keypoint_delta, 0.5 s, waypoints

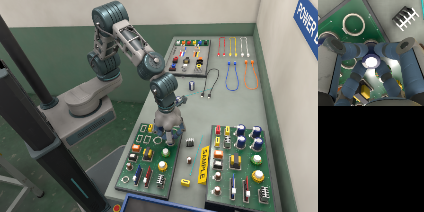R -32 663 528, 0 100 -1, -2 -1 -100, 22, tips 0 -20 156, 20 0 157, 0 22 157, -21 0 157. Base. Camera 1531, -8 68 73, 99 12 0

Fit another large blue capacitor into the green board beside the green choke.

R500514500500500485500500515t500527483i457501466m500457467r540501470 B500500500
